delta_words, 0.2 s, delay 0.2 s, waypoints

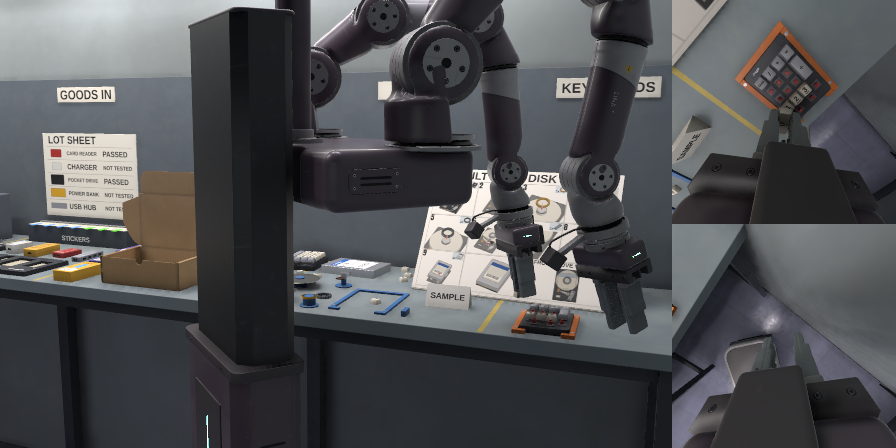R 421 297 998, 31 95 5, 43 -10 -90, 28. L 351 321 1289, 18 98 0, 17 -4 -99, 17. Base. Camera 1245, 0 15 99, 100 0 0

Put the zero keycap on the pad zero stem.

R right 1 tipaway 0 L right 10 down 22 near 26 tipaway 3 cw 29 tipleft 11 close 5 B500500500
